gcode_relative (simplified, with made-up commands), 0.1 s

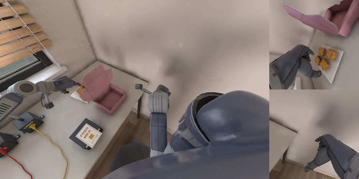R 326 -266 136, 22 -5 -97, 50 -85 16, 72, tips 15 -12 123, 16 105 124, 6 44 75, -10 40 66, -22 39 60. L 599 203 120, 44 1 -90, -27 96 -12, 46, tips 15 -5 124, 15 -88 125, 6 -44 74, -10 -40 66, -22 -39 60. Base. Camera 100 -27 607, 55 -23 -80, -39 -92 0

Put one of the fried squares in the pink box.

T1 G91 G1 X0.0 Y0.0 Z0.0 A0.0 B0.0 C0.0 S71.9
T2 G91 G1 X7.0 Y-1.9 Z-8.7 A0.8 B-3.1 C1.7 S45.8
